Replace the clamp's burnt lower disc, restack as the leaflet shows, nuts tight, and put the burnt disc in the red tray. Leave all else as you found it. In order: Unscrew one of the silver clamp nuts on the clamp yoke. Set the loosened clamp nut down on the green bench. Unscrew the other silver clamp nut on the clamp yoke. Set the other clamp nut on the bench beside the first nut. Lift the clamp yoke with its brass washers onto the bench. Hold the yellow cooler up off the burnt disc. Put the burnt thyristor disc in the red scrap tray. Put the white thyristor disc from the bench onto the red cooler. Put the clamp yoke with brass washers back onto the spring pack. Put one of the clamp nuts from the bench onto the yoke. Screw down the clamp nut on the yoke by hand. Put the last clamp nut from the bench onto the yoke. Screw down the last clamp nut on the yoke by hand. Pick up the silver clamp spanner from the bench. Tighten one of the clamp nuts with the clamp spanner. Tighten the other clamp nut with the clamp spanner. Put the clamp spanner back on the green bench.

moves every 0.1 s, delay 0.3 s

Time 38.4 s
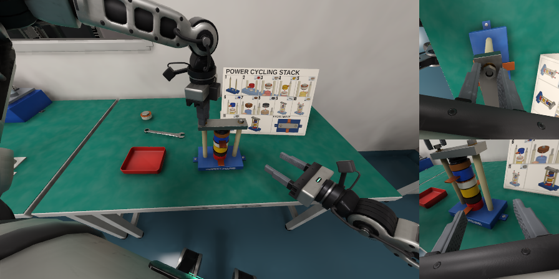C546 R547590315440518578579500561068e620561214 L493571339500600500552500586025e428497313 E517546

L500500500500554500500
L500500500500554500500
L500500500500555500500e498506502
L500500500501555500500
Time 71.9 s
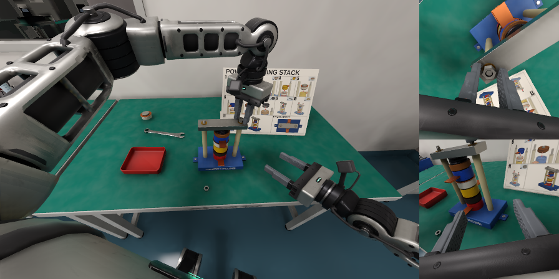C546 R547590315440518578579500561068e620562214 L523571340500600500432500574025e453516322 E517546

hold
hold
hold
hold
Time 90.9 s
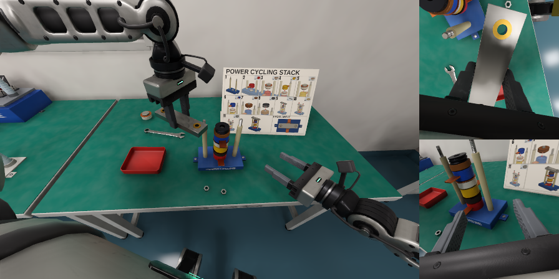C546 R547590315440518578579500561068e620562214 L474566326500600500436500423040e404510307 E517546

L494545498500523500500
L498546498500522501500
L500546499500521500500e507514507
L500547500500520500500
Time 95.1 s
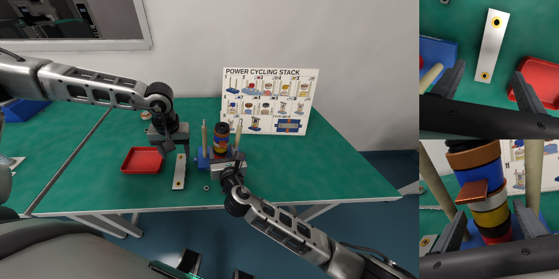C546 R507601341485517597599500515068e576593249 L468597324500600500400500495069e401522308 E517546

R501500500500500500460
R500500500500500500460
hold
R500500499500500500460
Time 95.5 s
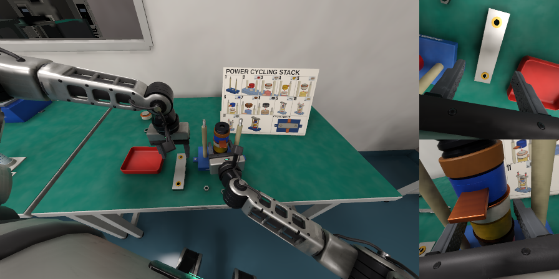C546 R507601343485517597599500515068e575593250 L468597324500600500400500495069e401522308 E517546

R500500499500500500490
R500500500500500500490
R500500500500500500490
hold
hold
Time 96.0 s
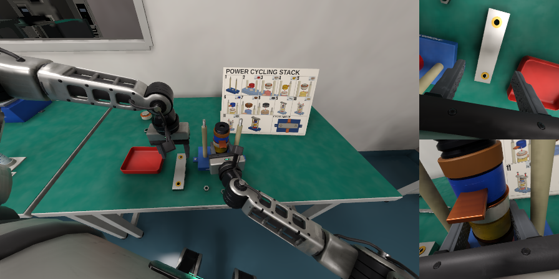C546 R507601343485517597599500515053e575593250 L468597324500600500400500495069e401522308 E517546

hold
R500499500
R500497500
R500493499
R500490499
R499486500
R499487500
R500488500
R500491500
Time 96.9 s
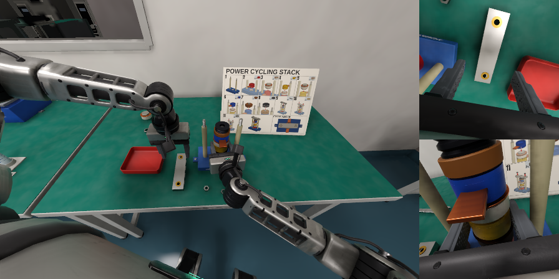C546 R507599343485518597599500515053e576592250 L468597324500600500400500495069e401522308 E517546

R500494500
hold
hold
R500498496
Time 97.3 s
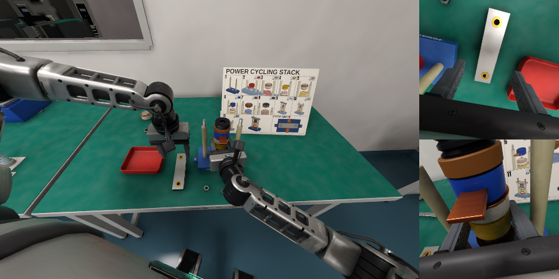C546 R507595343485517597599500515053e576592251 L468597324500600500400500495069e401522308 E517546

R500498491 L501500499499499499500
R501498483 L506500495494496493500
R501497478 L512501491488493486500
R501498477501498500500 L516501487482489481500
R501498479501495500500 L519501485478485479500
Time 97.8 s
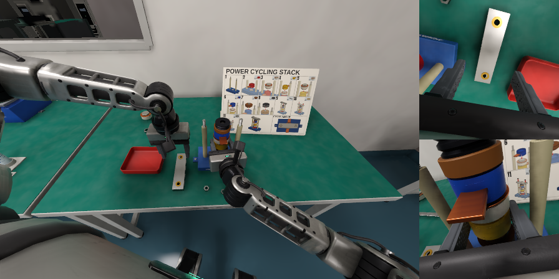C546 R507595340485517597599500515053e577593249 L469598323502600498400502494069e400523307 E517546

R502498479500490500500 L521500485476481480500
R502498477500485500500 L522499486475478482500
R507498478501483500500 L522498487475474484500
R512498480501484500500 L521498488474472486500
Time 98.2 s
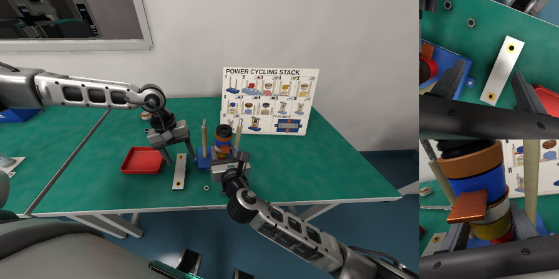C546 R508595331480517596598500520053e584592243 L476598318532591475407524472069e395529304 E517546

R521497485500486500500 L521499490473470488500
R528497489500489501500 L521499493473467491500e492509491
R533496492501491501500 L520500497474465494500e492506491
R534497493501491500500 L519500500475463496500e494505492
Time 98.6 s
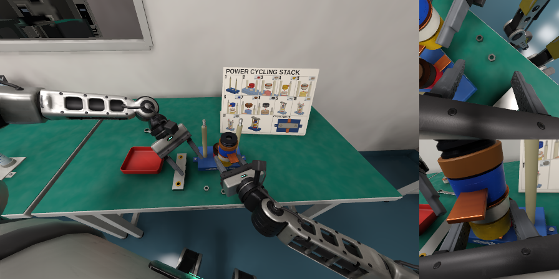C546 R512595322458517589590500543053e600583237 L486597313563568463433524430069e391535300 E517546

R534497495500491500500 L518501503477462499500
R534498495500491500500 L517502506480463501500
R534497494500491500500 L515502507484468502500
R534498494500492500500 L512502507487472503500
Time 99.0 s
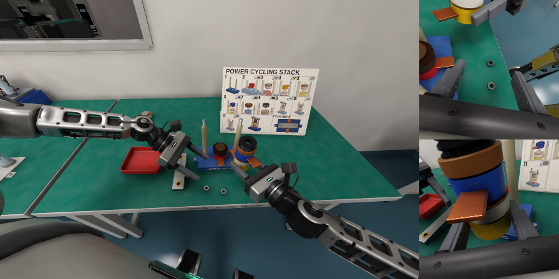C546 R525594319445517582583500556053e612573227 L494598312584551480480494402069e389537297 E517546

R530497496501493501500 L510501508489474504500
R525498496501494501500 L508502510491474505500e536466528
R517497497500496500500 L506504511493474506500e533478523
R510497498500497500500 L506505511494474507500e533487521
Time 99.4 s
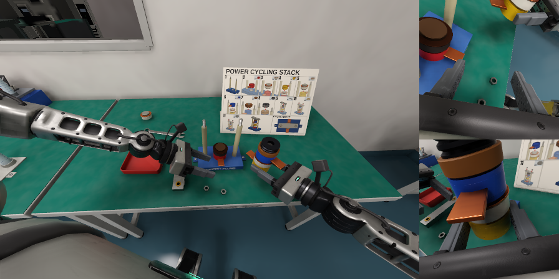C546 R540594316435518574575500566053e616569217 L500599315585553508526472408069e396527305 E517546

R504497500 L507505513495472509500e536496521
L507505515496469510500e538508520
L506505515498467512500e542517520
L505505515500467513500e551518519
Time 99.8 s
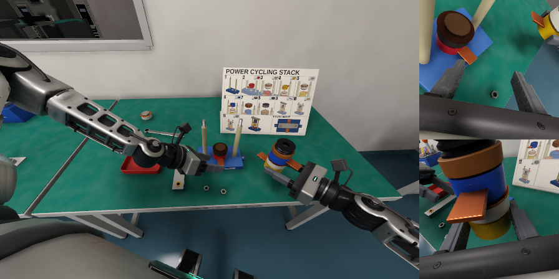C546 R546594315430517570571500571053e616568214 L503600320572562532561467428069e411521314 E517546

L504504514502467514500e562513516
L504503514505468515500e567511511
L504501512507473514500e560511505
L503500509506479512500e548509500
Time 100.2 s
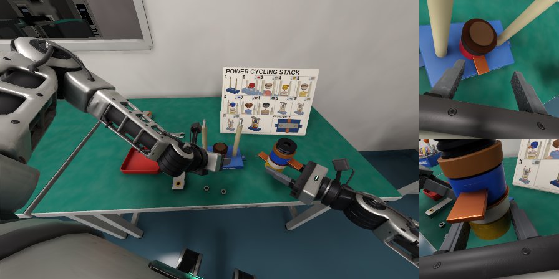C546 R546594315430517570571500571053e617567214 L506602326538573557592479466069e432527322 E517546

L501499505504488507500
L500500501502495503500
hold
hold
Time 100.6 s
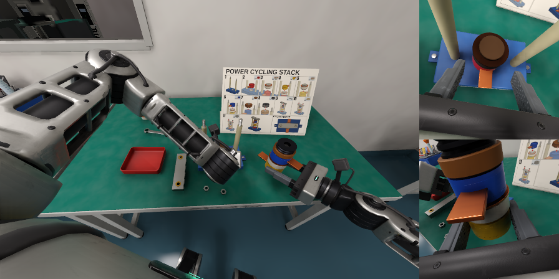C546 R546594315430517570571500571053e616568214 L508603331501571570600499500069e452531323 E517546

L500504508
L500508516
L499510523
L499509524
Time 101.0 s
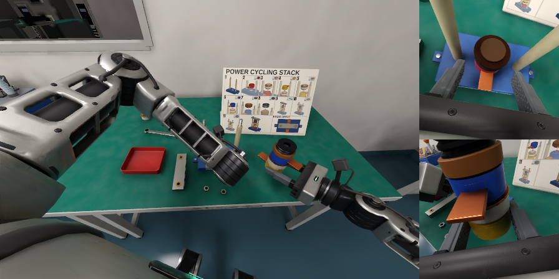C546 R546594315430517570571500571053e616568214 L508603331498571571600500502069e453531323 E517546

L499507518
L500505510
L500503504
hold
